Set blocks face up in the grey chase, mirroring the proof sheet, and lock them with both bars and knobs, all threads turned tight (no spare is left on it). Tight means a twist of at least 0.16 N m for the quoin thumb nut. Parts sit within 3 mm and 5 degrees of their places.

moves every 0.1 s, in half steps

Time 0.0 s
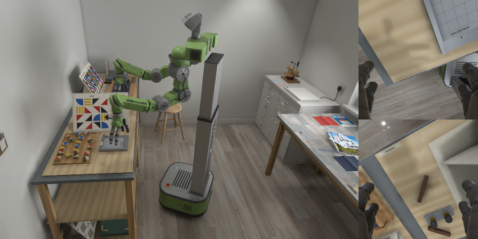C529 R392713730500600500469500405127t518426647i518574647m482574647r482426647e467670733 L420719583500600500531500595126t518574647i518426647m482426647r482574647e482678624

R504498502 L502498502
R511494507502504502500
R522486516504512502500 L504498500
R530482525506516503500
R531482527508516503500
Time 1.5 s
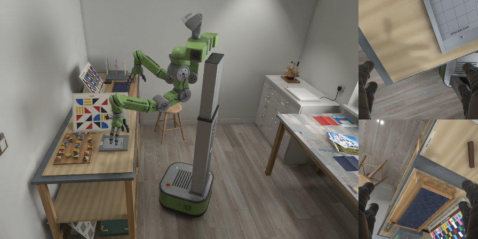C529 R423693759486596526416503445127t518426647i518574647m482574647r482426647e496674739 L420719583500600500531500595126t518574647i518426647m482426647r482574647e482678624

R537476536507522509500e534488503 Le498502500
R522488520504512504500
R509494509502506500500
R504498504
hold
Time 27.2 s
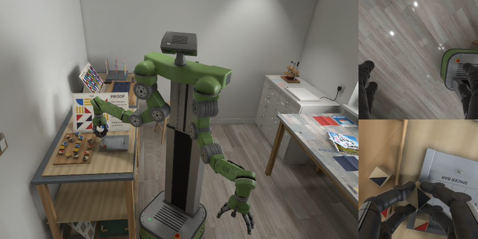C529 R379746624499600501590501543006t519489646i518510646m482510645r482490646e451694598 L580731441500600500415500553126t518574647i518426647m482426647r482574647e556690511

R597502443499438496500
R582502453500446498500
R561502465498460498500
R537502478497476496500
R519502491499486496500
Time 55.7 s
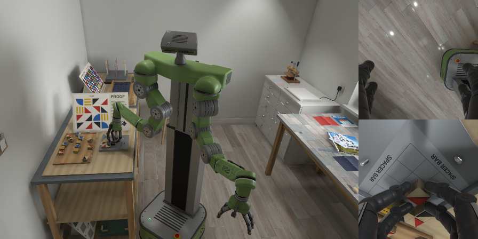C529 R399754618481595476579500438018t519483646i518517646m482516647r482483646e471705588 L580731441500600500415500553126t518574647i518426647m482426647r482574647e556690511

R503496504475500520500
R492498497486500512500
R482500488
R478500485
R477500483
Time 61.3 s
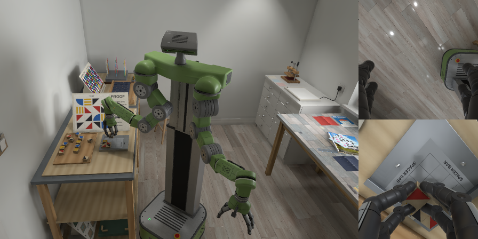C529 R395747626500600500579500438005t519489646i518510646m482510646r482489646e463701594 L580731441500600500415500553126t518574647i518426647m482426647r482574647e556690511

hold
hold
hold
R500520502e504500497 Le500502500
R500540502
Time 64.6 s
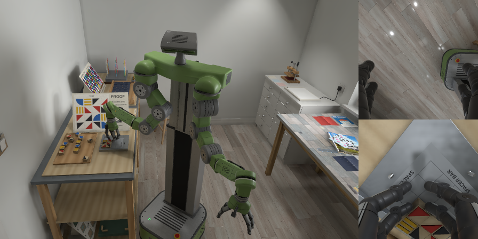C529 R397755627500600500579500438018t518483647i518517646m482517646r482483646e464703593 L580731441500600500415500553126t518574647i518426647m482426647r482574647e556690511

R495470505498498500500t500491500i500509500m500508500r500491500
R479468495494494501500t500490500i500510500m500509500r500490500
R448478479488488504500m500507500
R420488467482482505500
R405492459479478507500r500499500
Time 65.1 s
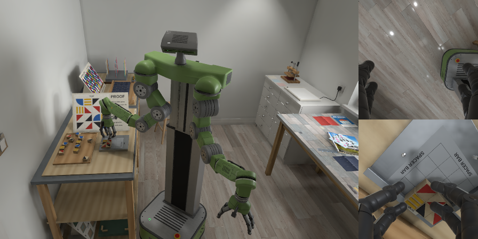C529 R387748623498600492584497445038t518473647i518527646m482527647r482473647e456701597 L580731441500600500415500553126t518574647i518426647m482426647r482574647e556690511

R395492457477478509500
R392492455477478511500
R392492453475476512500
R394490453476476514500
R396490455478478515500
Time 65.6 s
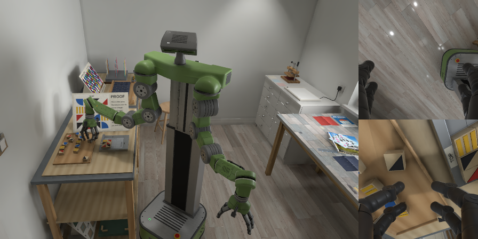C529 R358746609495595470594494466039t518473647i518527646m482527647r482473647e433699604 L580731441500600500415500553126t518574647i518426647m482426647r482574647e556690511

R409492461482482515500
R427492468484486515500
R452494479489492510500
R474496488493496507500
R490498498
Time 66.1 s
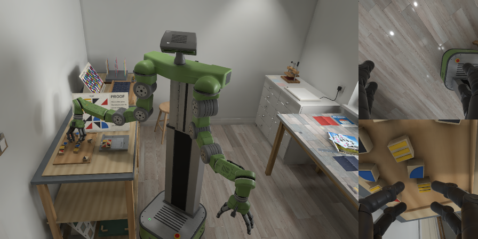C529 R340745601491590458598499478039t518473647i518527646m482527647r482473647e419697607 L580731441500600500415500553126t518574647i518426647m482426647r482574647e556690511

hold
R502498502
hold
hold
hold
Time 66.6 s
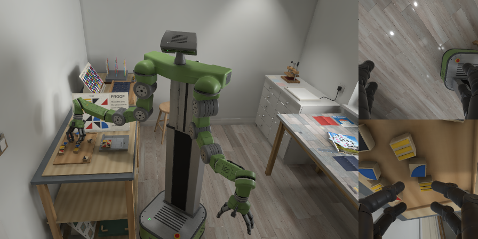C529 R340745601490590458597500478039t518473647i518527646m482527647r482473647e419697607 L580731441500600500415500553126t518574647i518426647m482426647r482574647e556690511

R500514502
R500528502
R502534502
R503534504
R502532502
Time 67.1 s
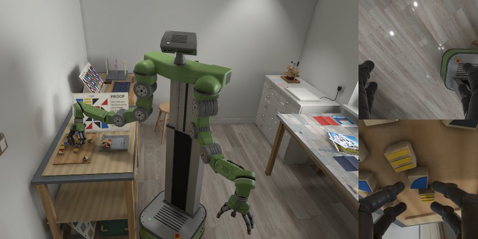C529 R339753601491590458598500478039t518473647i518527646m482527647r482473647e419699607 L580731441500600500415500553126t518574647i518426647m482426647r482574647e556690511

R502526502t500503500i500498500m500497500r500503500
R502514502t500505500i500496500m500495500r500506500
Rt500505500i500496500
Rt500505500i500496500m500495500r500504500
Rt500503500i500496500m500496500
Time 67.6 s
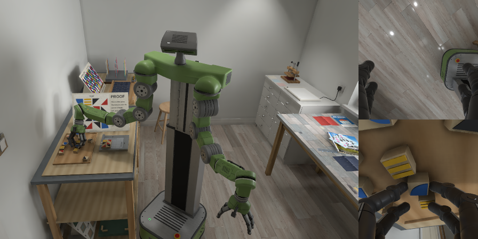C529 R340755601490590457597500478029t518479647i518523646m482522646r482479647e420700607 L580731441500600500415500553126t518574647i518426647m482426647r482574647e556690511

Rt500504499i500495499m500495499r500506498
Rt500507497i500490497m500491497r500512496
Rt500509497i500487496m500490497r500513496
R502496500t500504498i500493498m500497499r500504499
R502476502t500502499i500496499m500503501r500496501
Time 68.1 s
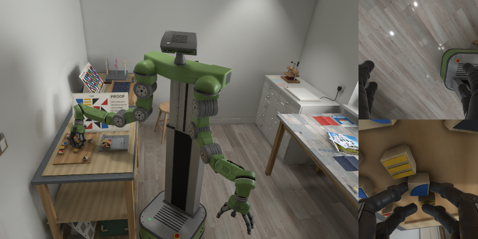C529 R340755601490590458597500478026t518480646i518522646m482513644r482490644e420700607 L580731441500600500415500553126t518574647i518426647m482426647r482574647e556690511

R502454502500502500500m500505501r500494502
R507448507500506500500i500497499m500504501
R516456514502512498500t500504499i500495499m500501500r500499500
R537474529505528495500t500505499i500492498m500497500r500503499
R555490542507546495500t500507498i500490497m500495498r500505498
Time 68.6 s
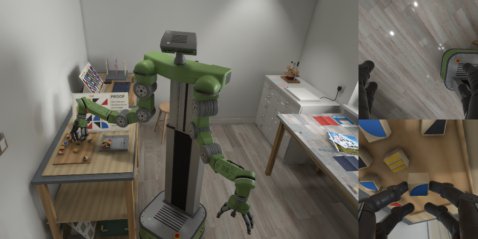C529 R345745606485591462592499462026t518480646i518522646m482516645r482487644e425699606 L580731441500600500415500553126t518574647i518426647m482426647r482574647e556690511

R568498553507556495500t500508498i500489497m500494498r500506498
R573500558505560495500
R573500558504562497500t500509497i500487496m500496499r500504499
R573500558504562499500t500507498i500490497m500500501r500500501
R573502558500562502500t500505499i500493499m500503502r500497502
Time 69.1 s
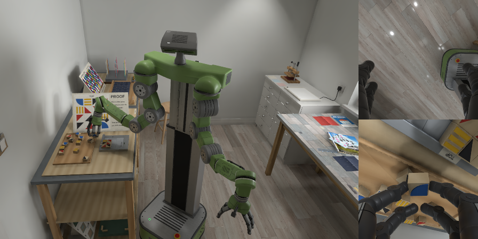C529 R364744621469593480557501418026t518480646i518522646m482511643r482492643e447707602 L580731441500600500415500553126t518574647i518426647m482426647r482574647e556690511

R571504558499562504500t500504499i500494499m500505502r500495502
R569504556497558507500t500503499i500496499m500506501r500495501
R562502551497552507500t500502499i500496499m500505501r500495501
R546502538497538507500i500497499m500504501r500496501
R528502522499522504500
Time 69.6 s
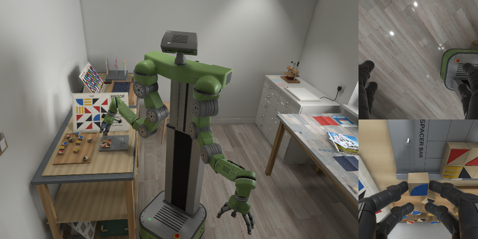C529 R379745634457590494515500401027t518479647i518522647m482518645r482485645e463710593 L580731441500600500415500553126t518574647i518426647m482426647r482574647e556690511

R512502510500510500500i500496498m500500501r500499500
R503500506500504500500t500504499i500494498m500498499r500502499
Rm500498499
Rr500502500
R500504500
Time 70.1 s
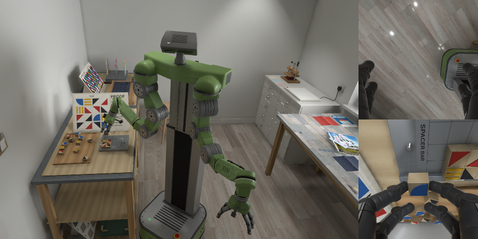C529 R380745635457590495512500401027t518480647i518522646m482517645r482486645e464710592 L580731441500600500415500553126t518574647i518426647m482426647r482574647e556690511

R500520500
R500538502
R500544502
R500538502t500503499i500496499
R500522500t500501500i500499500
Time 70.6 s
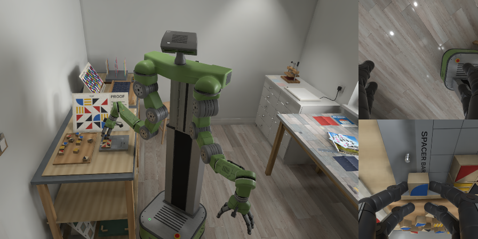C529 R380754635457590495512500401027t518480647i518522646m482517645r482487645e466712591 L580731441500600500415500553126t518574647i518426647m482426647r482574647e556690511

Rt500499500i500501500m500501500r500499500
R500500502t500498500i500501500m500502500r500498500
Rt500498500i500502500m500503500r500497500
Rt500498500i500503500m500503500r500497500
Rt500495500i500506500m500506501r500492501
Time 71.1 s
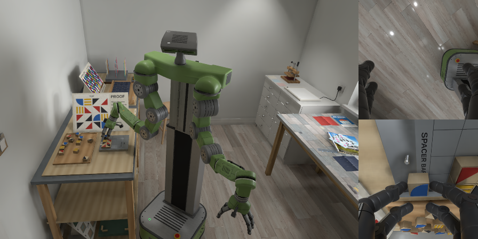C529 R380754635457590495512500401033t518477647i518525646m482520645r482483645e466712591 L580731441500600500415500553126t518574647i518426647m482426647r482574647e556690511

Ri500504500m500507501r500490501
Ri500501500m500506501r500491501
Rm500504501
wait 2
Rm500501500r500499500
hold
R500498502
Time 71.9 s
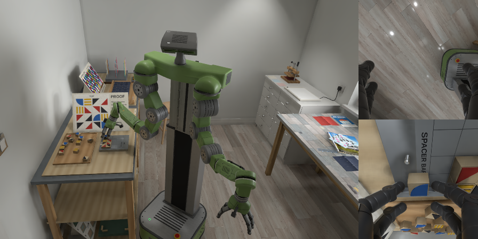C529 R380754635457590495512500401039t518473647i518528646m482527647r482473646e466712591 L580731441500600500415500553126t518574647i518426647m482426647r482574647e556690511

R500482502
R502468502501496496500t500503500i500498500m500497500r500502500
R507474507512486486500t500509500i500492500m500492500r500508500
R510488511522472474500t500512500i500489500m500488500r500511500
R512498514527464466500t500505500i500489500m500490500r500510500
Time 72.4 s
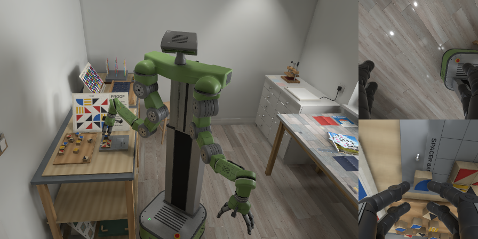C529 R382749637469595500527509404021t518483647i518519646m482519647r482481646e463710594 L580731441500600500415500553126t518574647i518426647m482426647r482574647e556690511

R515500516529460461500t500505500i500495500m500495500r500505500
R515500516526458460500t500502500i500499500r500501500
R515500516522456458500t500506498i500495498m500494498r500505498
R515502516518456457500t500501500i500498500m500499500r500501500
R515502516516458455500
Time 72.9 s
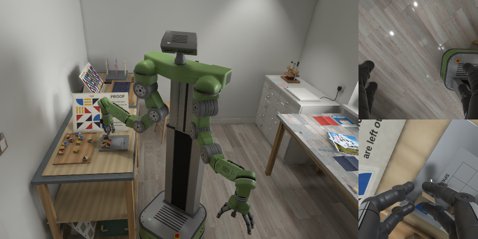C529 R387750641504599516566509426011t518487646i518514646m482513646r482486646e454704598 L580731441500600500415500553126t518574647i518426647m482426647r482574647e556690511

R514506514513464462500i500501501r500499501
R509514509508474471500
R504522499504486483500
R501522490
R498514476
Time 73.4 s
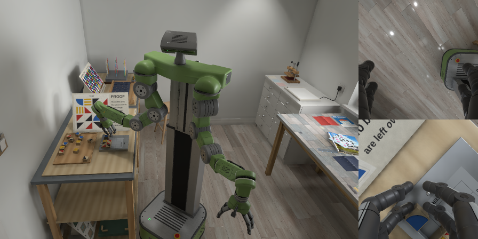C529 R389754641519595523579500438013t518486647i518514646m482514646r482485646e449701600 L580731441500600500415500553126t518574647i518426647m482426647r482574647e556690511

R495504464
R494500462
R495500468
R497500482
hold
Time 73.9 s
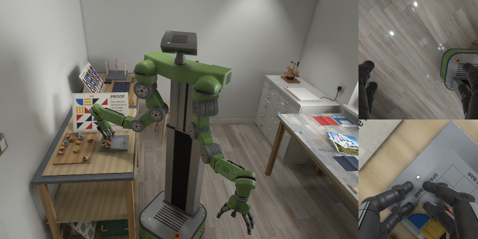C529 R388754633518595524579500438013t518486647i518514646m482515647r482485647e450702598 L580731441500600500415500553126t518574647i518426647m482426647r482574647e556690511

hold
R505490507m500499500
R505480509t500497500i500503500m500502500r500498500
R494472503498500502500t500495500i500505500m500504500r500496500
R475470494496500503500i500504500
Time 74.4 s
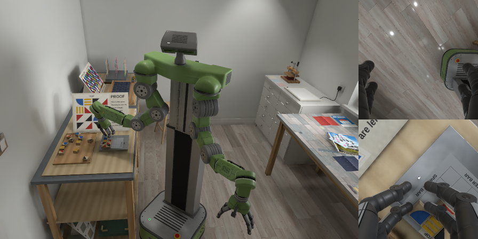C529 R387750634517596522579500438020t518482647i518518646m482517647r482483647e450700598 L580731441500600500415500553126t518574647i518426647m482426647r482574647e556690511

R443478482493502505500
R413490472489502510500
R396496465486502512500
R389498462484502513500
R387496460484502515500
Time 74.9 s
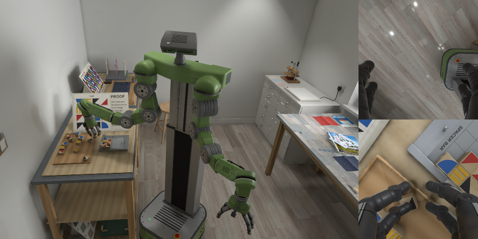C529 R361748624510599511577499437022t518481647i518519647m482519647r482481647e432698601 L580731441500600500415500553126t518574647i518426647m482426647r482574647e556690511

R387494462484502515500
R400494464486502514500
R417494470488502512500
R442496480491502509500
R466496489495502507500
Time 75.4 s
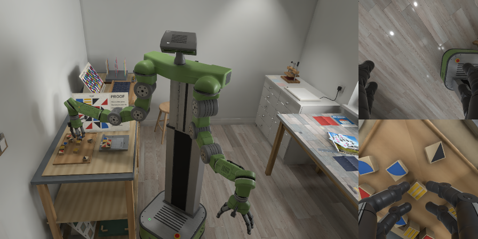C529 R339747616502600501576499435022t518481647i518519647m482519647r482481647e413694603 L580731441500600500415500553126t518574647i518426647m482426647r482574647e556690511

R487500496
R498498500499500504500
hold
hold
hold
hold
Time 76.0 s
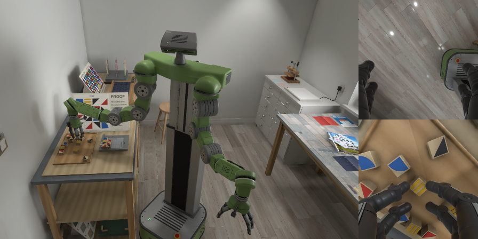C529 R337747615500600500576500435022t518481647i518519647m482519647r482481647e413694603 L580731441500600500415500553126t518574647i518426647m482426647r482574647e556690511

R502514500
R504530499
R504536501
R502534502
R502530502
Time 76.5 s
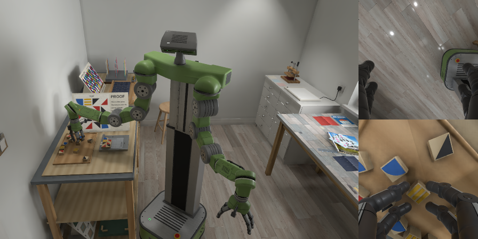C529 R338754615500600500576500435022t518481647i518519647m482519647r482481647e413697603 L580731441500600500415500553126t518574647i518426647m482426647r482574647e556690511

R500524500t500503500i500497500m500497500r500503500
R500512502t500505500i500495500m500495500r500505500
R502504502t500505500i500495500m500495500r500505500
Rt500505500i500495500m500495500r500505500
Rt500505500i500495500m500494500r500505500
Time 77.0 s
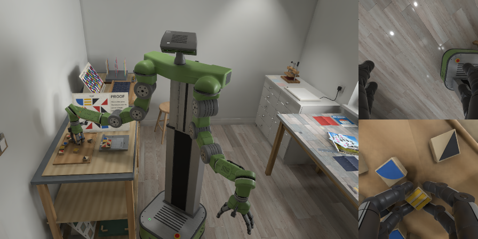C529 R338758615500600500576500435012t518487647i518514647m482514647r482486647e414698603 L580731441500600500415500553126t518574647i518426647m482426647r482574647e556690511

Rt500505500i500495500m500494500r500505500
Rt500502499i500497499m500497499r500503499
Rt500506497i500491496m500491496r500509496
Rt500509495i500486493m500486493r500514493
Rt500510495i500485493m500485493r500514493
R502494500i500486494m500487494
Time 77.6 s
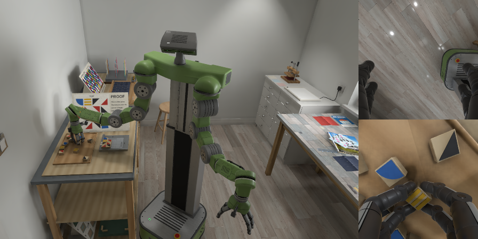C529 R338758615500600500576500435005t519490646i518511646m482510646r482489646e414698603 L580731441500600500415500553126t518574647i518426647m482426647r482574647e556690511

R502472502
R504450501m500487494
R514448500
R532460499
R564478499
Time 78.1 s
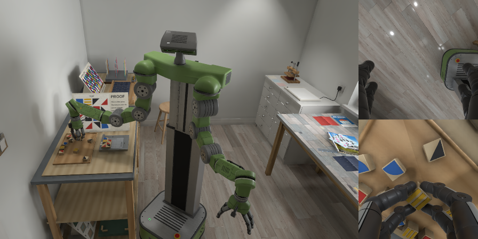C529 R341748615499600500576500435005t519490646i518511646m482510646r482490646e416697602 L580731441500600500415500553126t518574647i518426647m482426647r482574647e556690511

R597492498500498498500
R619500497
R627500495500498498500
R631502495
R631502495499498496500
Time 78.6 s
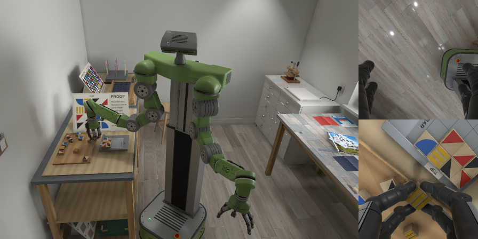C529 R371746614499600500577501436005t519490646i518511646m482510646r482490646e445703598 L580731441500600500415500553126t518574647i518426647m482426647r482574647e556690511

R629502495499498496500
R625502496499498496500
R611504498499498496500
R591504499500498498500
R561502499
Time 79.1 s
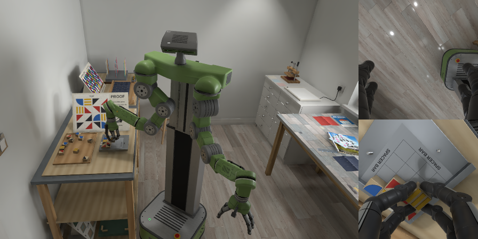C529 R402746613499600500578501438005t519490646i518511646m482510646r482490646e474702591 L580731441500600500415500553126t518574647i518426647m482426647r482574647e556690511

R534502499
R514504500
R504502501
hold
R500500502500500498500
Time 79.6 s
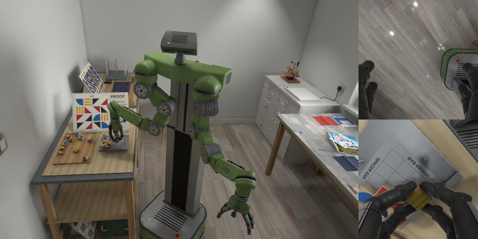C529 R407747612500600500578500438005t519490646i518511646m482510646r482490646e478702589 L580731441500600500415500553126t518574647i518426647m482426647r482574647e556690511

hold
hold
R498520502e504500499 Le500502500
R498540502
R500544502t498508497i501486494m501487494r501513495
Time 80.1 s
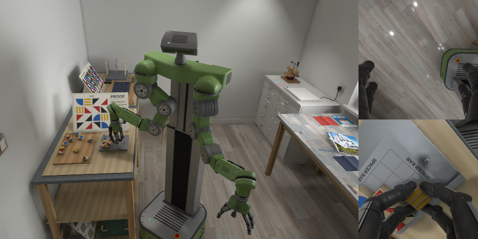C529 R407751612501600500578499438005t519490646i518511646m482510646r482490646e478702589 L580731441500600500415500553126t518574647i518426647m482426647r482574647e556690511

R500538502t499506497i501489495m501490495r501510496
R500524502t500502499i500496499m500496499r500503499
Rt501500500i500501500m500501500r500499500
Rt500499500i500502500m500501500
Rt500498500i500502500m500502500r500499500
